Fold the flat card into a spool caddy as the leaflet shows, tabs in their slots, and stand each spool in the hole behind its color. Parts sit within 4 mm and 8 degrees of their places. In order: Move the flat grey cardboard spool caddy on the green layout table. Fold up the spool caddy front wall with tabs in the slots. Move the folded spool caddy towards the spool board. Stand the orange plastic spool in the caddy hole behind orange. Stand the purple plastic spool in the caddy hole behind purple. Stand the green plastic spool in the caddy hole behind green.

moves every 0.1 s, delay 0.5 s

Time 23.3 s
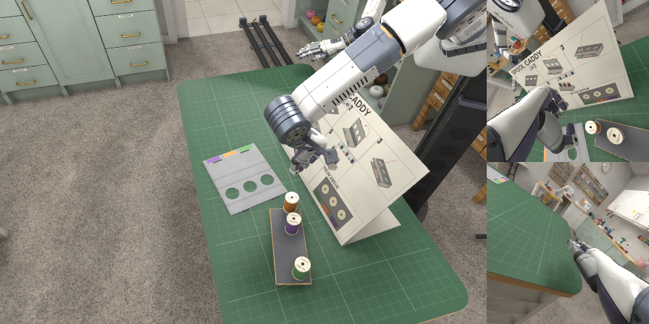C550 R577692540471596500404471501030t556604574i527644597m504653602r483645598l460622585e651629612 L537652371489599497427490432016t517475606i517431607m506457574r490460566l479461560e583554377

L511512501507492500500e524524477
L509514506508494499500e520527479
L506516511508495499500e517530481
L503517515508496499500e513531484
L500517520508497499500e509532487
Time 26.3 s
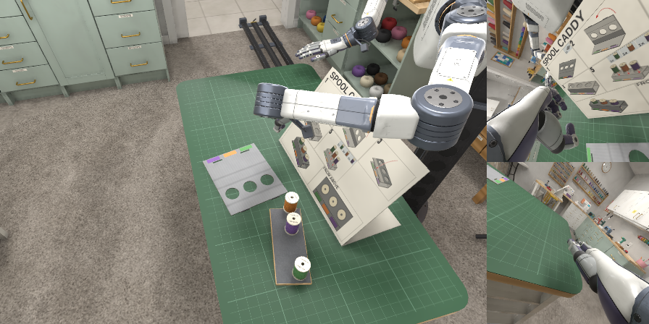C550 R577692540471596500404471501030t556604574i527644597m504653602r483645598l460622585e651630612 L529656416489595528431513429016t517475606i517431607m506457574r490460566l479461560e588600359

hold
L495510495498503499500
L489522489495506499500
L482536482492510498500
L478543478490512498500
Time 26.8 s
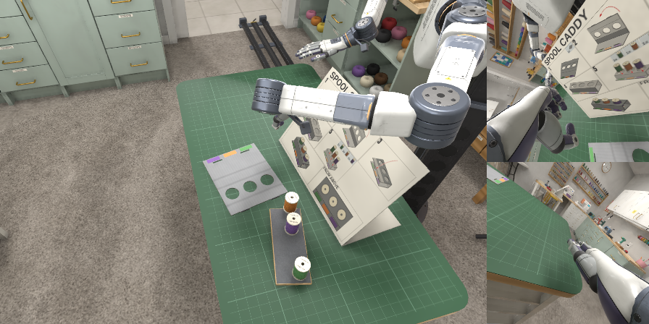C550 R577692540471596500404471501030t556604574i527644597m504653602r483645598l460622585e651630612 L528655417488595528431512429016t517475606i517431607m506457574r490460566l479461560e587599360

L476548476488513497500
L476548475488513498500
L476549475488513498500
L477548476488513498500
L480541480490512498500
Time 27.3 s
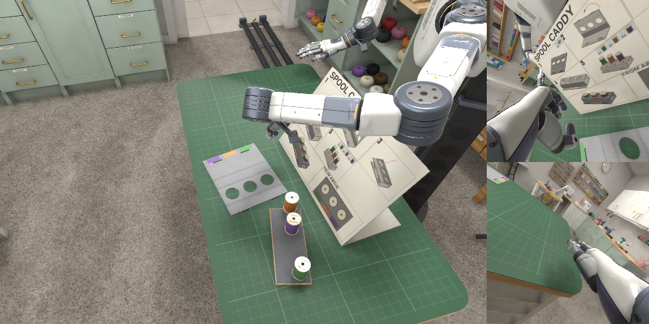C550 R577692540471596500404471501030t556604574i527644597m504653602r483645598l460622585e651630612 L524664412492597523425509435016t517475606i517431607m506457574r490460566l479461560e582601363

L484532484492509499500
L491518490495505500500
L496508495
hold
hold
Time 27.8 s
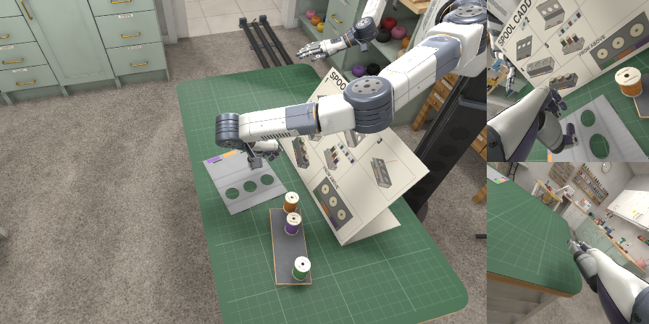C550 R577692540471596500404471501030t556604574i527644597m504653602r483645598l460622585e651630612 L513687400499600506413502451016t517475606i517431607m506457574r490460566l479461560e566610381

hold
L500507500
L500514500
L500520500
L499521500
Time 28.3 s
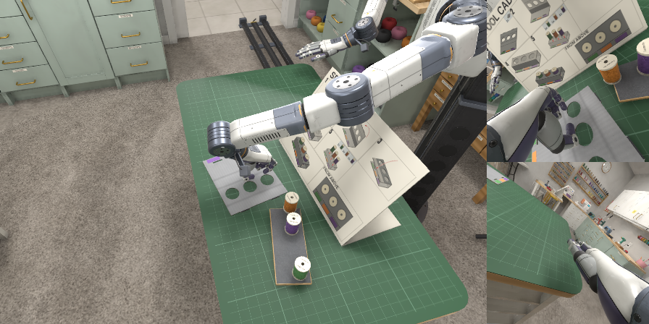C550 R577692540471596500404471501030t556604574i527644597m504653602r483645598l460622585e651630612 L510693396500600500410500457016t517475606i517431607m506457574r490460566l479461560e559616392

L500518500
L500513500
L500510500
L500508500
Li500500501
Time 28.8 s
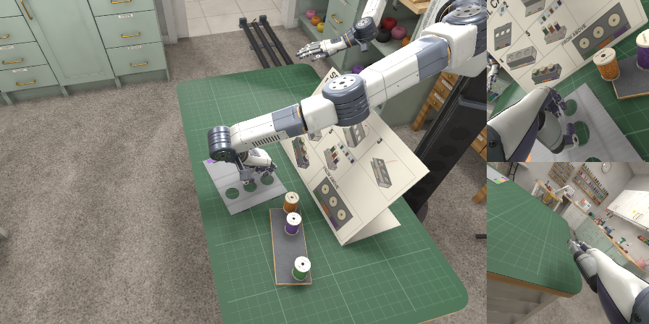C550 R577692540471596500404471501030t556604574i527644597m504653602r483645598l460622585e651630612 L510698396500600500410500457016t517475606i517431607m506457574r490460566l479461560e559619395

Lt500496501i500504501
hold
Li500504501
Li500504501
Li500504501
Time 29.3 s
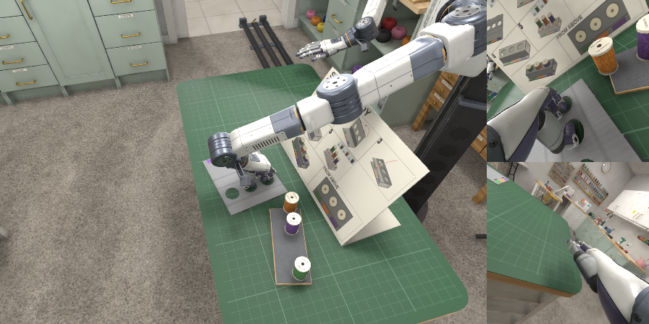C550 R578692540470596500404470501030t556604574i527644597m504653602r483645598l460622585e651630612 L510703396500600500410500456016t517475606i517431606m506457574r490460566l479461560e557624402

Lt500502500
Li500504501
hold
Li500504501
hold
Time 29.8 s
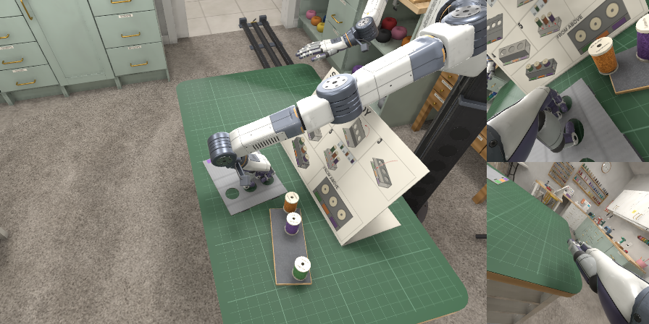C550 R578692540471596500404471501030t556604574i527644597m504653602r483645598l460622585e651630612 L510703396500600500410500456011t517472606i518436607m506457574r490460566l479461560e557624403

Li500504501
hold
Li500503501
Li500503501
Li500503502
Li500499501
